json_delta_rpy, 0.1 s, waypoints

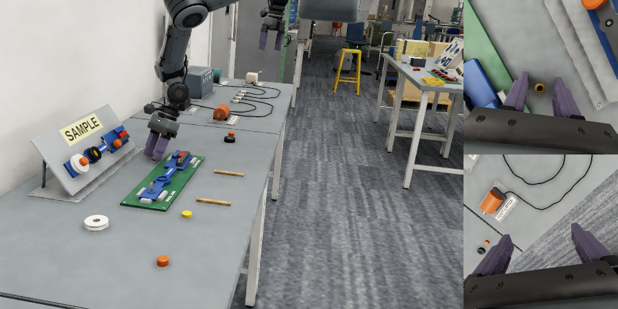R 339 -409 306, 8 3 -100, -38 -92 -6, 94. L 446 345 19, 17 37 -91, 91 -41 0, 40. Base. Camera -288 1481 508, 36 -87 -33, -92 -40 6

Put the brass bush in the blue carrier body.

{"right": {"position": {"x": 0.0, "y": 0.1, "z": 0.0}}, "left": {"position": {"x": -0.8, "y": 0.2, "z": -0.5}, "rotation": {"roll": 0.0, "pitch": -0.1, "yaw": 0.0}, "grip": 0.00}, "base": {"forward": 0.0, "left": 0.1, "turn_left": 0.0}}
